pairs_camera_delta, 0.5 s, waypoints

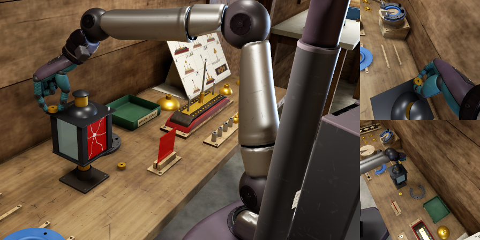R -321 -34 949, -8 88 46, -99 0 -17, 10, tips 15 29 124, 16 63 126, 7 45 63, -10 41 57, -22 41 51. Camera 665, 8 -88 -46

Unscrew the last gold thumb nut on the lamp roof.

position x=+0 y=+0 z=+0 rotation rx=-0.1 ry=+0.0 rz=+0.2 grip=+5 thumb thumb_x=+1 thumb_y=-4 thumb_z=+0 index index_x=-2 index_y=+3 index_z=+0 middle middle_x=+0 middle_y=-1 middle_z=+4 ring ring_x=+1 ring_y=-1 ring_z=+5 little little_x=+1 little_y=-1 little_z=+4
